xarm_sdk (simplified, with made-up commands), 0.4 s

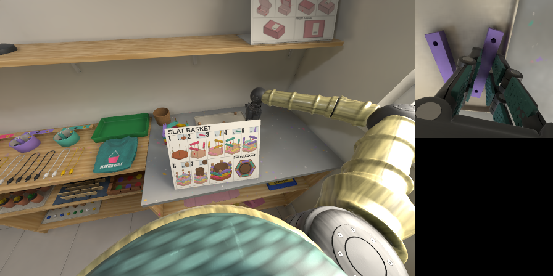R 672 -524 34, 0 0 -100, -32 -95 0, 17. Base. Head -20 47. Camera 125 -28 659, 64 -23 -73, -34 -94 0
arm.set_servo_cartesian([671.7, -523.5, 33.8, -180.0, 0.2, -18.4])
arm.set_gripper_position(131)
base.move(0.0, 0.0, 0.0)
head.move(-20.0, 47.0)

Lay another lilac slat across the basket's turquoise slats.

arm.set_servo_cartesian([670.8, -523.1, 41.3, -180.0, 0.2, -18.4])
arm.set_gripper_position(2)
